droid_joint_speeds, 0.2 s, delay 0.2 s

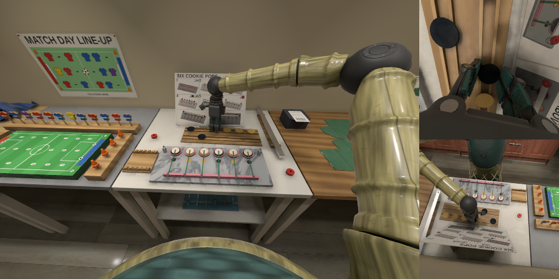R joints 117 21 59 91 -64 -71 -16, 788 -1 34, 1 0 -100, 97 -25 1, 43. Torso joints 466. Camera 134 3 503, 75 3 -65, 4 -100 0

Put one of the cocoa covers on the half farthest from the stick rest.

[0.03, 0.00, 0.01, 0.00, 0.02, -0.02, -0.01, 0.64, 0.000]
